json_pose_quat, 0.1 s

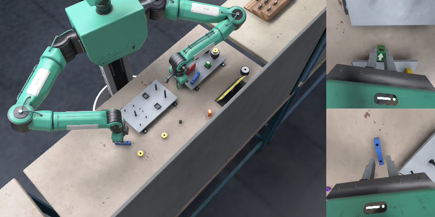R 503 -192 928, 1 1 -100, -84 54 0, 28. L 355 215 888, 0 1 -100, -100 -9 0, 17. Camera 1210 -255 2420, -44 19 -88, 48 87 -6
{"right": {"position": [0.503, -0.192, 0.928], "rotation": [0.005, -0.478, 0.878, 0.003], "gripper": 0.028}, "left": {"position": [0.355, 0.215, 0.888], "rotation": [0.003, -0.739, 0.674, 0.002], "gripper": 0.017}}

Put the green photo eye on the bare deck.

{"left": {"gripper": 0.000}}
